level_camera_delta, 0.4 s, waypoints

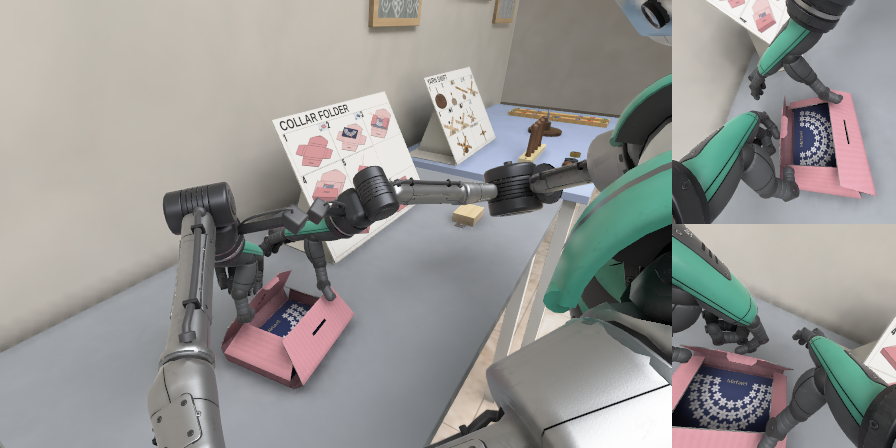R -71 407 583, -23 96 -14, -74 -8 66, 96, tips 15 -36 106, 21 130 107, 4 131 108, -13 131 105, -30 124 85. L -122 397 493, 7 99 -12, 1 -13 -99, 30, tips 16 -16 107, 16 -78 108, 6 -43 74, -10 -40 66, -21 -39 59. Base. Camera 1289, 0 46 89, 100 -1 0

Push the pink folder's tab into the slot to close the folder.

R503522496505486487499t500500500i500499500m500500500r500500500l500500500 L504506496502505498499t500500500m499500500r500500500l500500500 B500500500
